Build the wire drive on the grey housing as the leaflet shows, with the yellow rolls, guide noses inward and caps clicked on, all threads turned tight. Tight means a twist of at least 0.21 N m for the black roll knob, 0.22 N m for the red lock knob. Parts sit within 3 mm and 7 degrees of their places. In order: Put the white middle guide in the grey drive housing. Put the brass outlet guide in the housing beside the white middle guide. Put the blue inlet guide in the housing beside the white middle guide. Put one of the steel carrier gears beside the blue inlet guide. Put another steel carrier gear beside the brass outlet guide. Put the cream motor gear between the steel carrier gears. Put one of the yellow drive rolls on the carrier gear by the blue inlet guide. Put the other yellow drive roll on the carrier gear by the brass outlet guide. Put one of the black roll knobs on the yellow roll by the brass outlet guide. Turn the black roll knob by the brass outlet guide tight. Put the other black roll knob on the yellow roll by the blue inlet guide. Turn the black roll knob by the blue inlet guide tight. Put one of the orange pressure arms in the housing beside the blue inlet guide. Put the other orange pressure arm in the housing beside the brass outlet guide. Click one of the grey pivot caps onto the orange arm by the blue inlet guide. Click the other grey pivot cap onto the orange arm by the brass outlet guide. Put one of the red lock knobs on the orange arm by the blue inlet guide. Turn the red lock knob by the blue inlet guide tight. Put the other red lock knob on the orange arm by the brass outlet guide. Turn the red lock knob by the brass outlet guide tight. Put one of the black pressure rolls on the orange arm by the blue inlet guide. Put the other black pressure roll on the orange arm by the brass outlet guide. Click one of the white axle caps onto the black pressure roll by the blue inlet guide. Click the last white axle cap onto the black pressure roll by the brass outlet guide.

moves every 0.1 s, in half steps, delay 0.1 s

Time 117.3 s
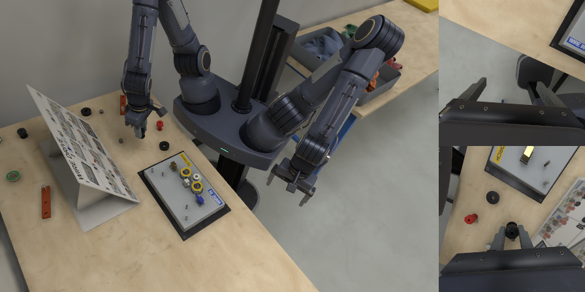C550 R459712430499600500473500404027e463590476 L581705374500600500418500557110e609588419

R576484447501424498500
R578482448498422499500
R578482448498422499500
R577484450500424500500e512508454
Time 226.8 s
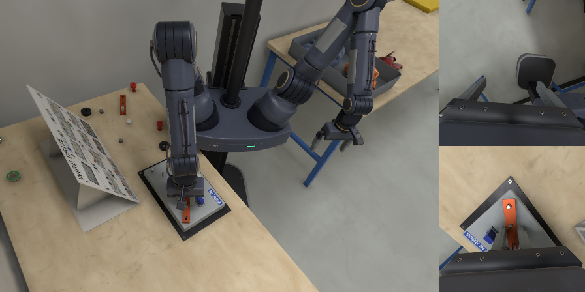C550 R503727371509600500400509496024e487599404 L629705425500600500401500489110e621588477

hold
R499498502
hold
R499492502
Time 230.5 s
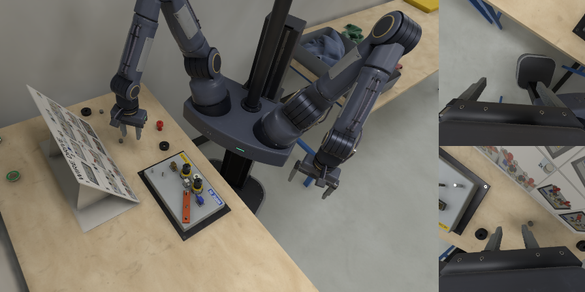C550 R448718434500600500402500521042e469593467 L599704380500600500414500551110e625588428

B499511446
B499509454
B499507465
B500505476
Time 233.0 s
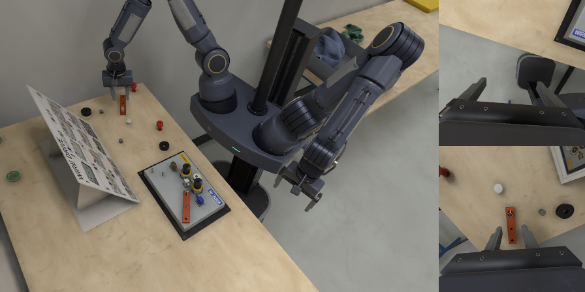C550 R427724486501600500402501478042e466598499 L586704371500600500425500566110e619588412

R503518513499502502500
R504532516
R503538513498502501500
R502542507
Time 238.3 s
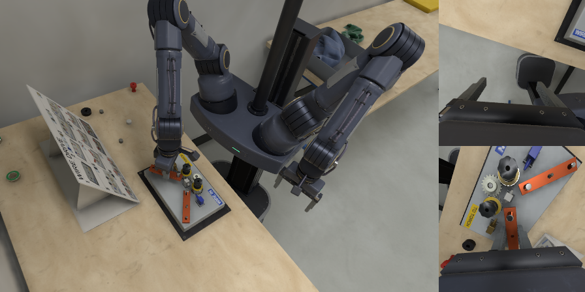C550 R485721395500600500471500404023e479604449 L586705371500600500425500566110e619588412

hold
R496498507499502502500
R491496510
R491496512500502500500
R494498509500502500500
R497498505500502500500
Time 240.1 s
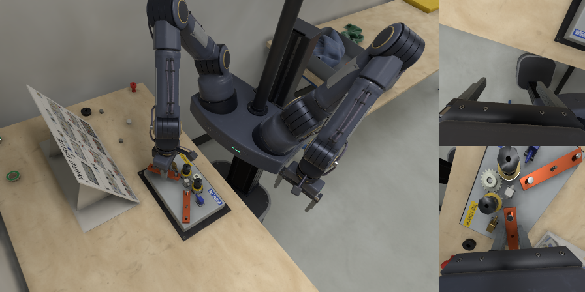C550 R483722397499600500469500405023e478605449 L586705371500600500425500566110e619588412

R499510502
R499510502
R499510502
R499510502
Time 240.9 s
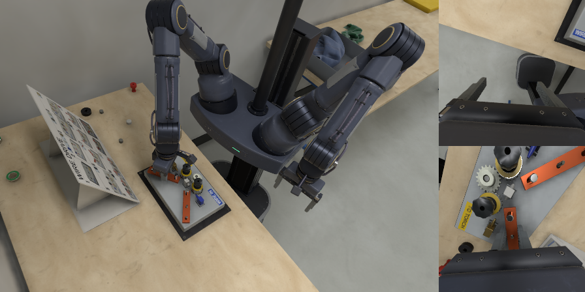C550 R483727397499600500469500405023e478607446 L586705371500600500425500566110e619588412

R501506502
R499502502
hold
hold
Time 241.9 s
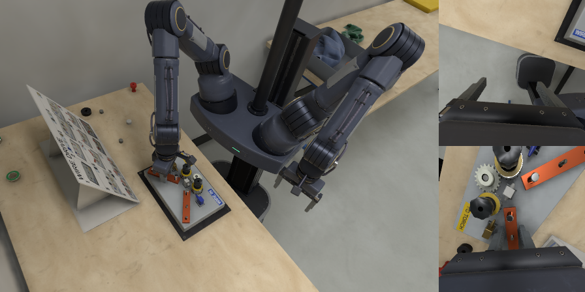C550 R483728397500600500469500405031e477608445 L586705371500600500425500566110e619588412

R501490502
R501474502
R499450504
R494424507500502500500
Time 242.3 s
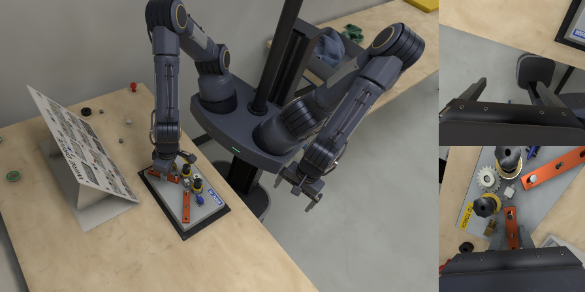C550 R483725397500600500469500405031e477607446 L586705371500600500425500566110e619588412

R480422520500510500503
R459444537500518500500
R435470559500528500500
R416494577500538500500
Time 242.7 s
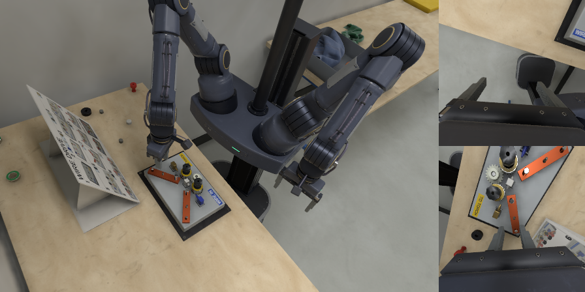C550 R478712402500600500461499408034e477599458 L586705371500600500425500566110e619588412

R403506588500544500500
R398512589500544500500
R401510588500544500500
R401510588502544501500
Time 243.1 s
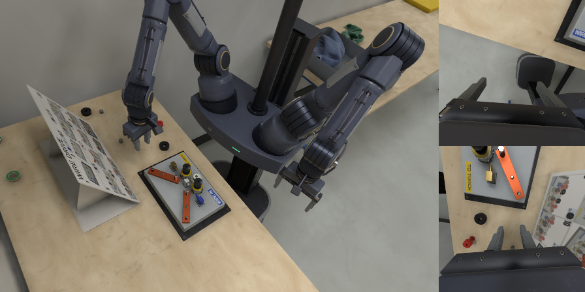C550 R458713420500600499435499424034e473597470 L586705371500600500425500566110e619588412

R406514583502542501500e484504531
R414520577500540500500e480508522
R432532561500530500500
R456548542499520502500
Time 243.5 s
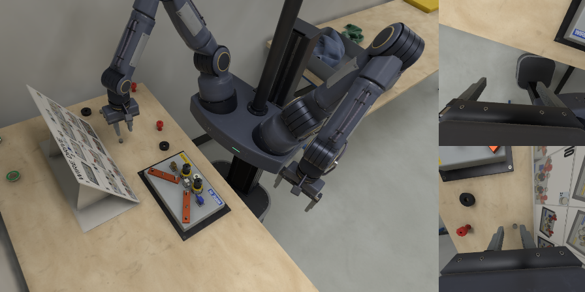C550 R439716436500600500416500446034e469598478 L586704371500600500425500566110e619588412

R480552520499510502500
R494540509
R499520502
hold
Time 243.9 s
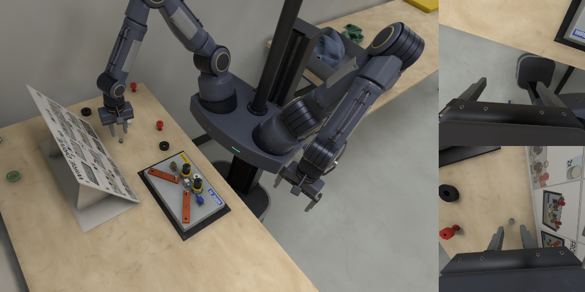C550 R435726440500600500412500452034e463602476 L586705371500600500425500566110e619588412

R502500501
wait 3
R502512501
R502524501
R501538502
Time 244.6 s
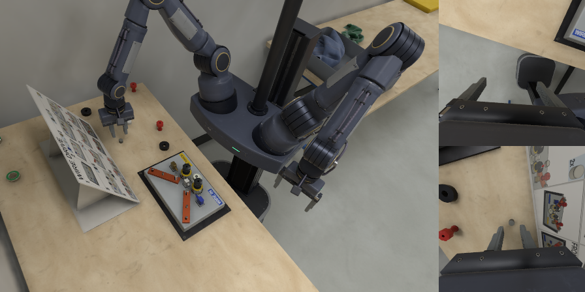C550 R435727440499600500412499452034e462603475 L586705371500600500425500566110e619588412

R500542500500500500500
R502536501
R502524501
R499510502
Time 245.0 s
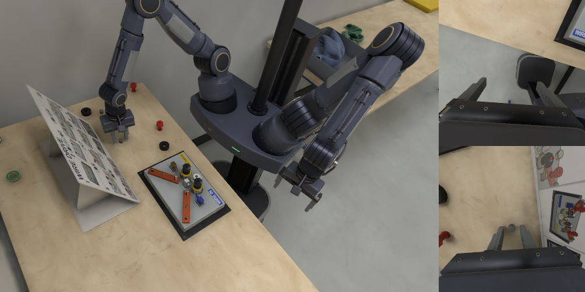C550 R435735440500600500412500452034e458608470 L586705371500600500425500566110e619588412

hold
hold
R502498501500500500465
R502500501
hold
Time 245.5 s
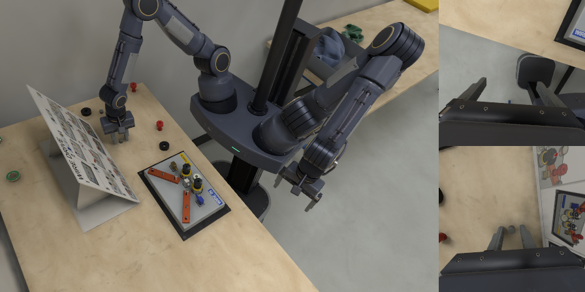C550 R435737440500600500412500452034e458609470 L586705371500600500425500566110e619588412

hold
hold
hold
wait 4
R502482501
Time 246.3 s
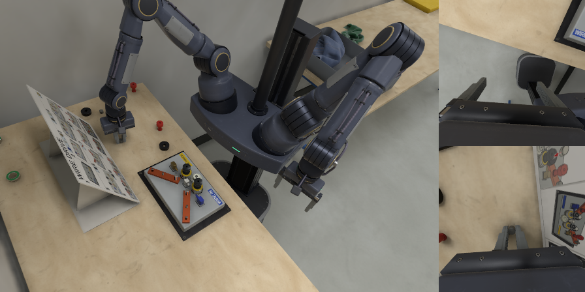C550 R435737440500600500412500452015e458609470 L586705371500600500425500566110e619588412

R504462499
R517438482
R535430462500502500500
R559442433
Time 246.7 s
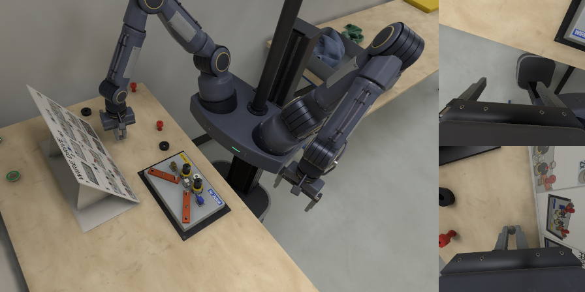C550 R437728437500600500412500452015e461605472 L586704371500600500425500566110e619588412

R579464411500504500500
R590478400500504500500
R589480397500504500500
R591480398500504500500
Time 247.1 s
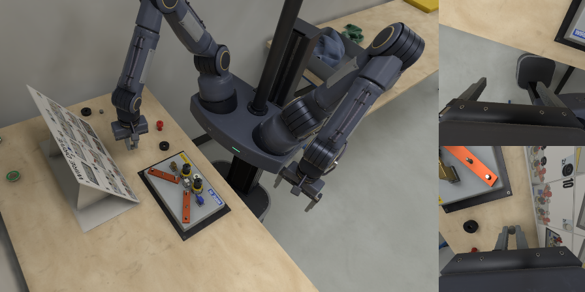C550 R452721419499600500411499454015e470600465 L586705371500600500425500566110e619588412

R591480396500506500500
R591480398
R588482399498504499500
R591480398498504499500
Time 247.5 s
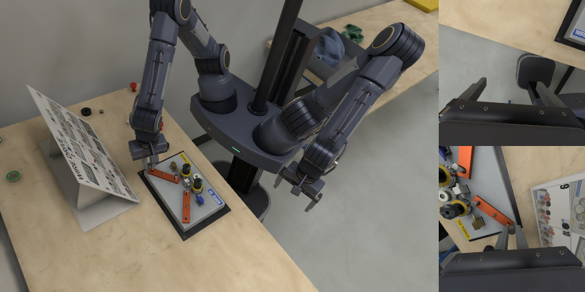C550 R471717397499600501410500457015e480601452 L586705371500600500425500566110e619588412

R588480399498504499500
R589480397498504499500e558528437
R589482397500504500500
R585486402500504500500
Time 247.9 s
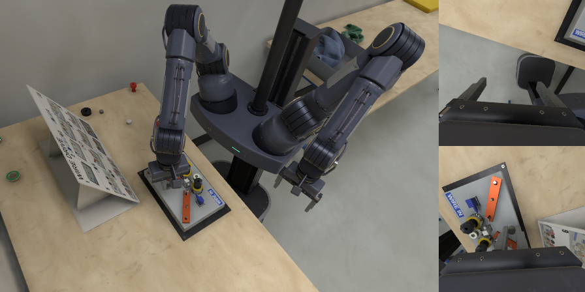C550 R489713375499600500408499460015e490606439 L586705371500600500425500566110e619588412

R574496416498504499500
R555520440
R534544463498502499500
R514546485
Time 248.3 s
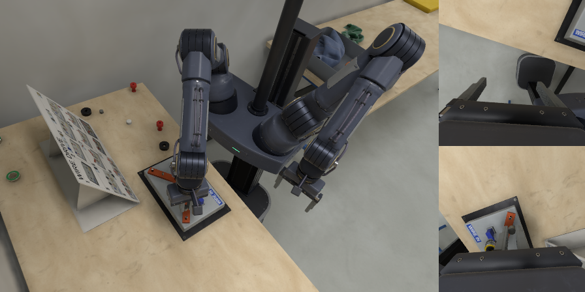C550 R503715359499600500407499462015e500615428 L586705371500600500425500566110e619588412

R503530497
R498514501
hold
hold
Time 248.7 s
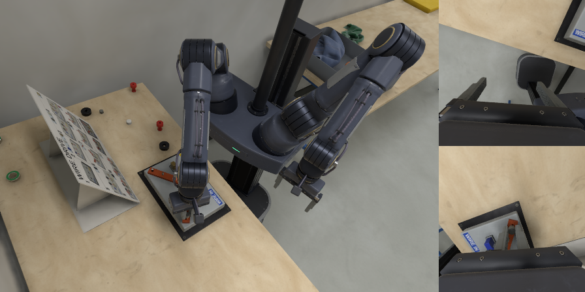C550 R504721358499600500407499463015e501619424 L586705371500600500425500566110e619588412

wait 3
R499498504
hold
R497498503
hold
hold
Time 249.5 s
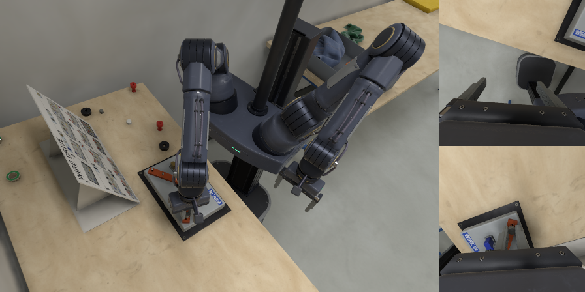C550 R503721358499600500407499463015e501619424 L586705371500600500425500566110e619588412

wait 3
R501500502
R501504504
R501506504
R501510504
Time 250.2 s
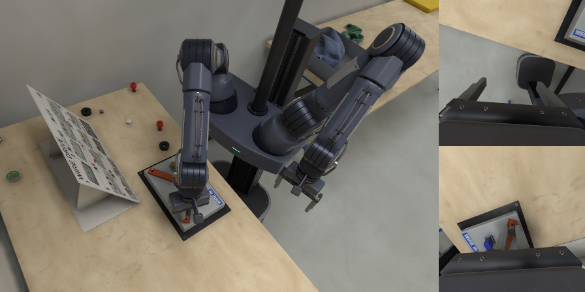C550 R503721358499600500407499463015e501619424 L586705371500600500425500566110e619588412

R501510502
R499510502
R499508502
R499508504
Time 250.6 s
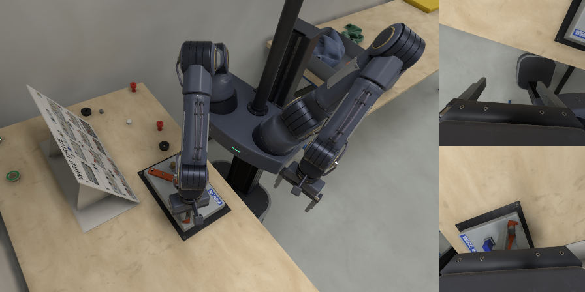C550 R504724358499600500407499463015e501621423 L586705371500600500425500566110e619588412

R499506504
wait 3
R499502502
R499506502
R499510502
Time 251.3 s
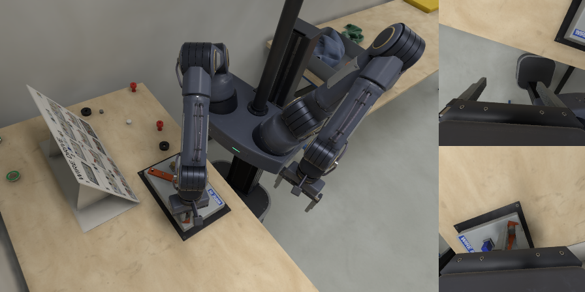C550 R504725358499600500407499463015e501621423 L586705371500600500425500566110e619588412

R501514502
R499512504
hold
R499506504
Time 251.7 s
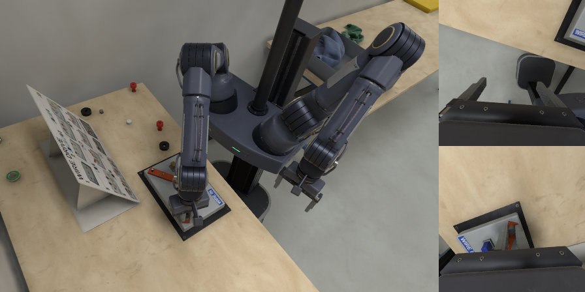C550 R504725358499600500407499463015e501622422 L586705371500600500425500566110e619588412

R499500504
R499498504
R499496504
R499494504
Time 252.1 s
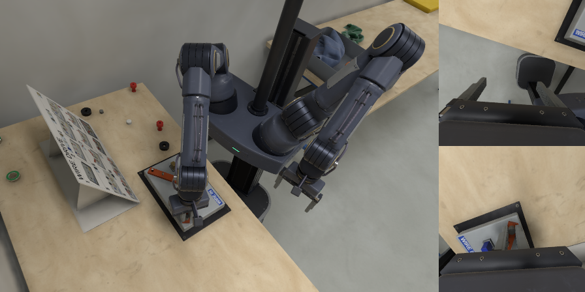C550 R504725358499600500407499463015e501622422 L586705371500600500425500566110e619588412

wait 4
R499498504
hold
hold
hold
R499498502
hold
hold
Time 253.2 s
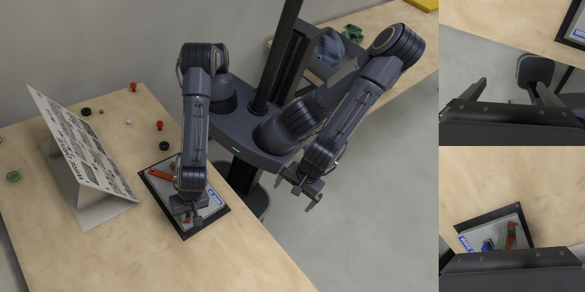C550 R504725358499600500407499463015e501621422 L586705371500600500425500566110e619588412

hold
R499498502498500499510
R499498502498500499509
hold
hold
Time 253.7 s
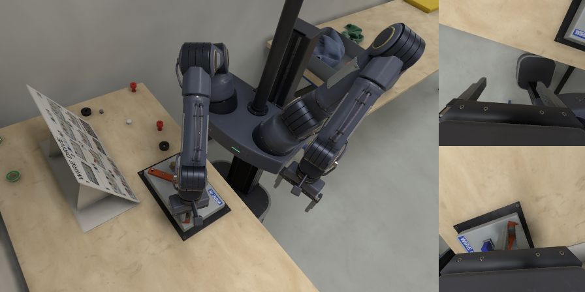C550 R504725358500600499407499463016e501621423 L586705371500600500425500566110e619588412

hold
hold
R501494504
R501480504502500499500
R498460508
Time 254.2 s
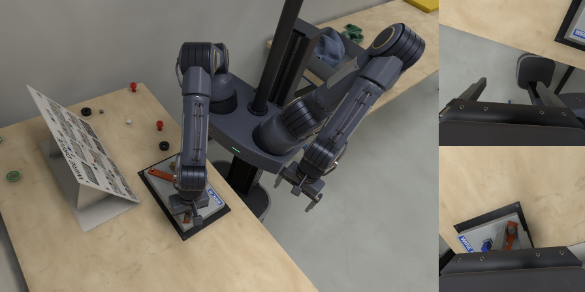C550 R504725358500600500407499463024e501621423 L586705371500600500425500566110e619588412

R487442517
R474436535500500500510
R451454562500502500500
R430478585500504500500
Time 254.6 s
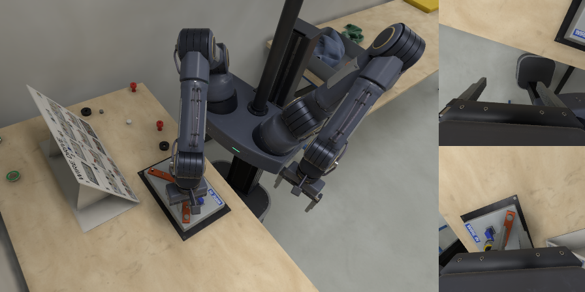C550 R500713363500600500407500463024e499615428 L586705371500600500425500566110e619588412

R418496601500504500500
R417500602500504500500
R419500603500504500500
R417500602500504500500
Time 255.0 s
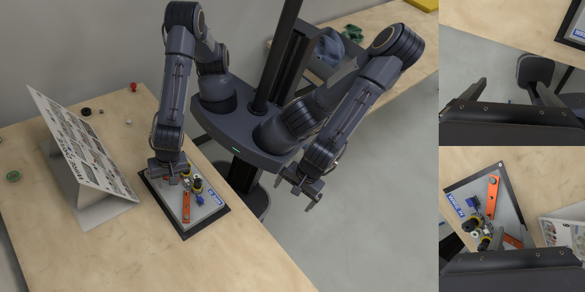C550 R484712382500600500406500466034e490605441 L586705371500600500425500566110e619588412

R415502606502504501500
R417502602502504501500
R417502604500506500500
R417500604
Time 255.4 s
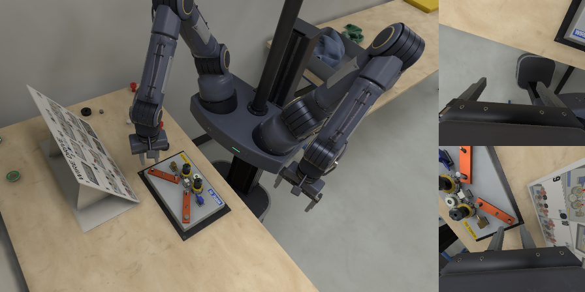C550 R467713404500600500405500468034e481599455 L586705371500600500425500566110e619588412

R417500602500504500500
R417502604502504501500
R417502604502504501500
R420502601500504500500
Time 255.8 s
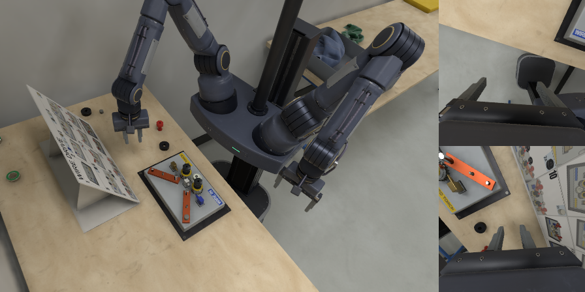C550 R450714425500600500404500471034e474596470 L586705371500600500425500566110e619588412

R420500601500504500500
R417500602502504501500
R417500602502506501500
R417502604
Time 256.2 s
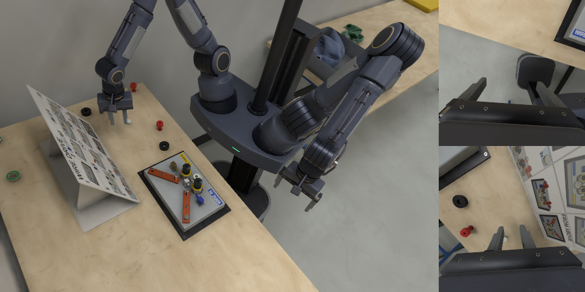C550 R433714446501600500403501474034e469596482 L586705371500600500425500566110e619588412

R418502601499504502500
R419504603499504502500e478514529
R426508594500504500500
R435518582
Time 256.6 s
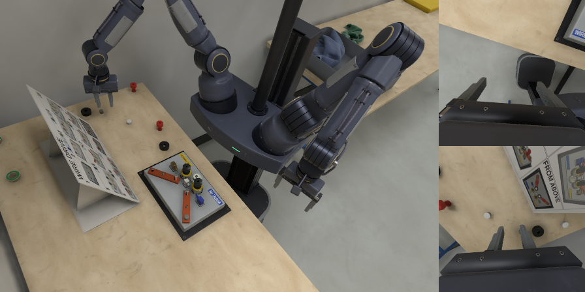C550 R416715467500600500403500477034e465599490 L586704371500600500425500566110e619588412

R456538557500502500500
R477550531
R491544512
R499528504
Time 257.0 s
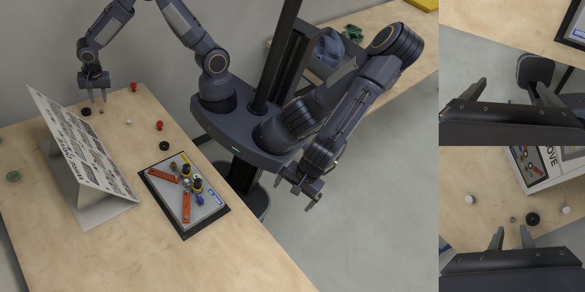C550 R408723477501600500402501478034e458605492 L586704371500600500425500566110e619588412

R501512502
hold
R502498501
hold
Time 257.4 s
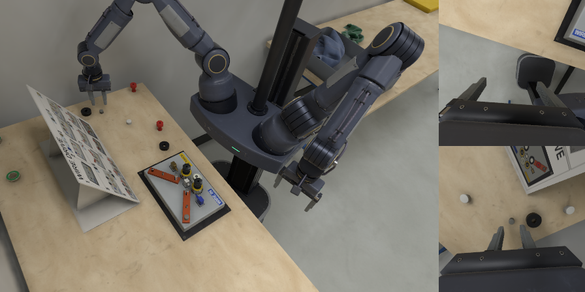C550 R407726477501600500402501478034e455607492 L586704371500600500425500566110e619588412

hold
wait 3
R504498499
hold
R504498499
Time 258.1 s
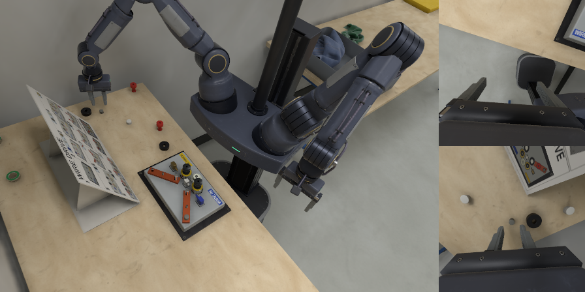C550 R408725477501600500402501478034e456607492 L586704371500600500425500566110e619588412

hold
hold
R501512502499500502500
R501526502
R502542501
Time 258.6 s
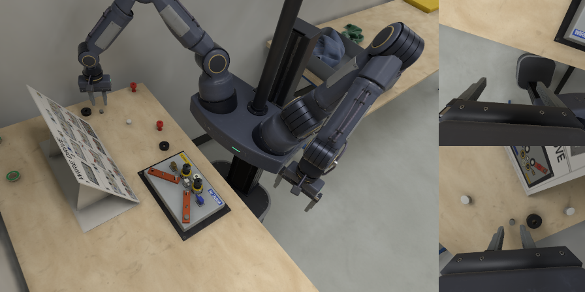C550 R408726477500600500402500478034e455607492 L586704371500600500425500566110e619588412

R502546499
R502538501
R502524501
R502510501
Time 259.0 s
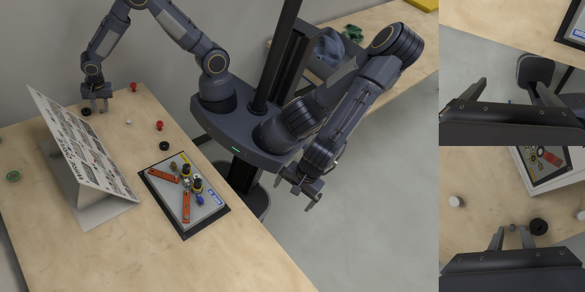C550 R408735477500600500402500478034e451612490 L586704371500600500425500566110e619588412

R502502501
hold
R502498501501500502466
hold
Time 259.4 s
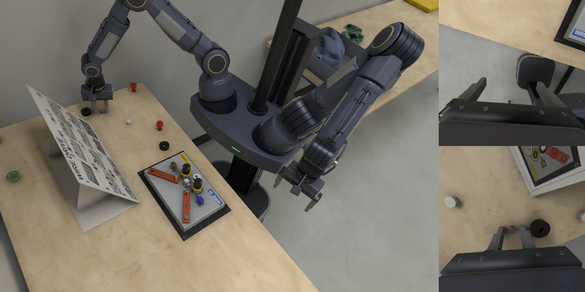C550 R408737477500600500402500478034e450613490 L586704371500600500425500566110e619588412

R502498501500500500500
hold
R501500502
hold
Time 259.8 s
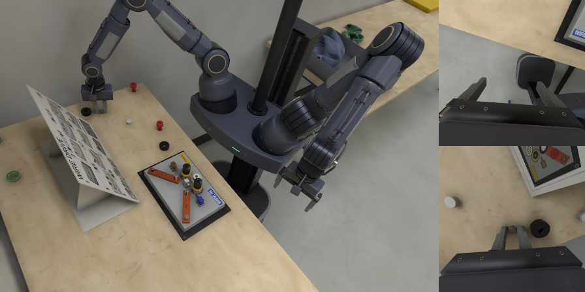C550 R408737477500600500402500478016e450613489 L586704371500600500425500566110e619588412

hold
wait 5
R502484501
R504466499
R514442485
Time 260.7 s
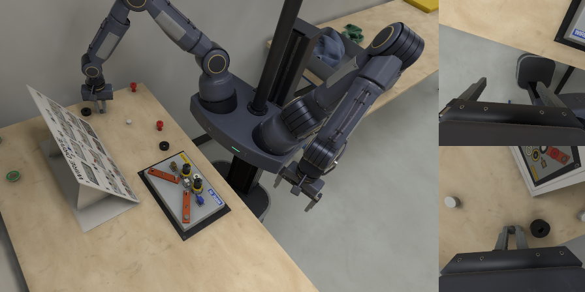C550 R408736477500600500402500478015e451612490 L586705371500600500425500566110e619588412

R529430468500502500500
R551442441
R571460417500504500500
R583476404500504500500
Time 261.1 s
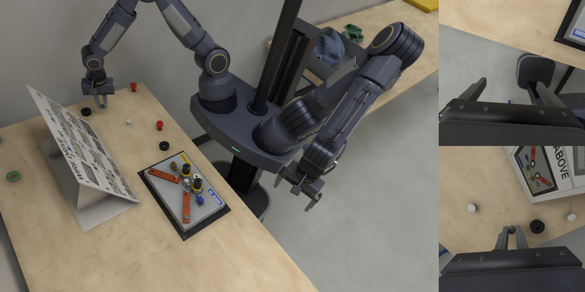C550 R413724470499600500402499479015e459604489 L586704371500600500425500566110e619588412

R586478400500504500500
R587480403
R585480404498504499500
R585480404
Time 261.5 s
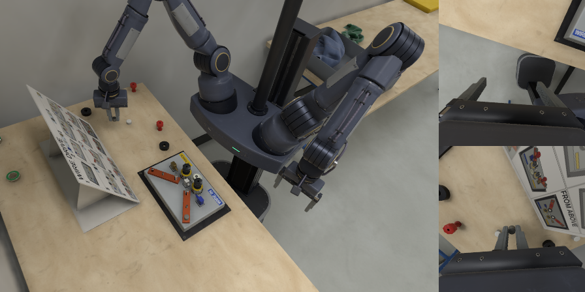C550 R430719450499600501402499482015e467598480 L586705371500600500425500566110e619588412

R585480404499504498500
R585480402501504498500e541492445
R586480400500504500500
R583480402500504500500
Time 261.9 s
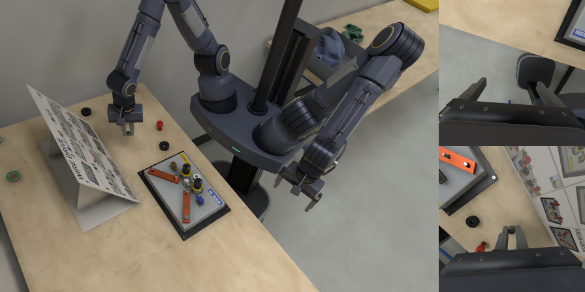C550 R447715430500600500401500485015e475596471 L586705371500600500425500566110e619588412

R585480402
R577488412498502499500
R567500425498502499500
R549524447
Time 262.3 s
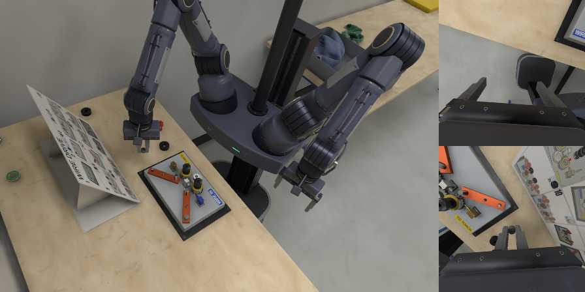C550 R464712410499600500401499487015e483596460 L586705371500600500425500566110e619588412

R529542468
R511544488
R502530499498502499500
hold
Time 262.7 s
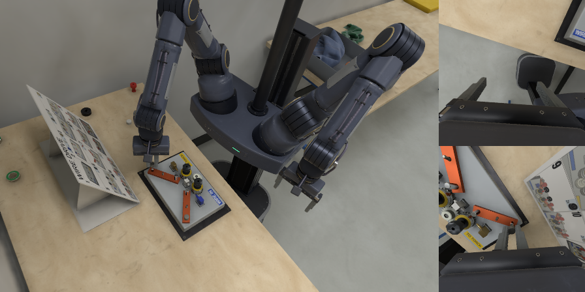C550 R471719401500600500401500487015e485600450 L586705371500600500425500566110e619588412

hold
R499498502
hold
hold
hold
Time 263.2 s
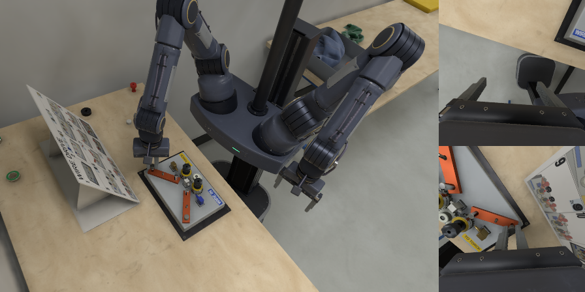C550 R471721401500600500401500488015e484601449 L586705371500600500425500566110e619588412

hold
R499500502
hold
hold
R499498502
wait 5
R501500502
R501504502
R501508502
R501510502
